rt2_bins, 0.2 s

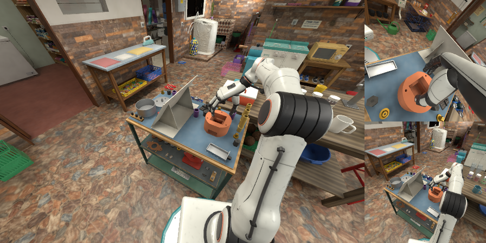R 613 -6 182, -1 -2 -100, -8 100 -2, 88, tips 22 14 177, 33 124 178, 9 123 178, -14 57 94, -30 55 85. Base. Camera 23 166 666, 70 9 -71, 13 -99 0

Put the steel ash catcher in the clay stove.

0 113 125 130 125 127 118 125 128 132 128 128 121 128 128 122 128 128 128 128 128 128 128 128 128 128
